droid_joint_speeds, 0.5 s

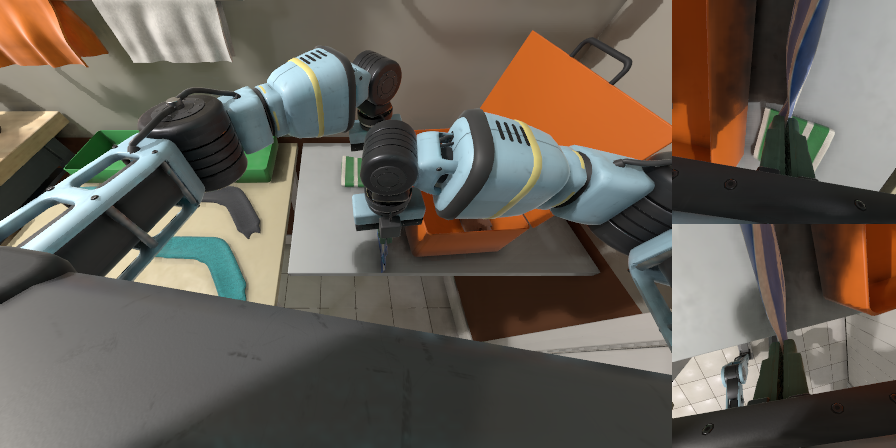R joints 109 18 -89 109 82 -101 80, 417 -53 906, 3 -16 -99, 18 -97 16, 2. L joints 110 1 -85 51 87 -83 -121, 621 -18 906, 3 -15 -99, -17 97 -15, 2. Torso joints 414. Base. Head 9 57. Camera 179 11 1307, 53 9 -84, 16 -99 0

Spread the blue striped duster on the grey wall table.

[0.06, -0.33, -0.25, -0.24, 0.01, 0.04, 0.12, 1.00, -0.15, 0.35, 0.05, 0.40, -0.02, 0.21, 0.02, 1.00, 0.000, 0.000, 0.000, 0.000, 0.00, 0.00]
